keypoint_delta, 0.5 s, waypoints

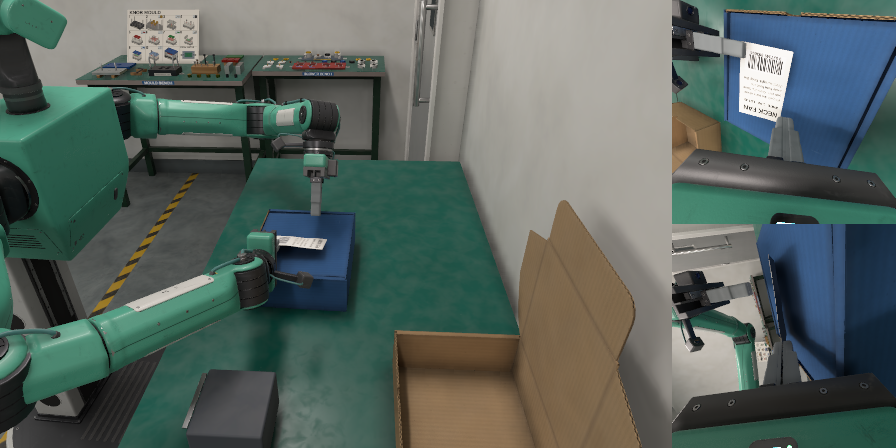R -138 576 841, 9 29 95, -3 96 -29, 0. L -52 551 941, -5 87 -49, 8 50 86, 0. Base. Camera 687, -1 53 85, 100 1 0

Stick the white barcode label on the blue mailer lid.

R499511499499496500500487504 L504542457501500500501500500 B500500500
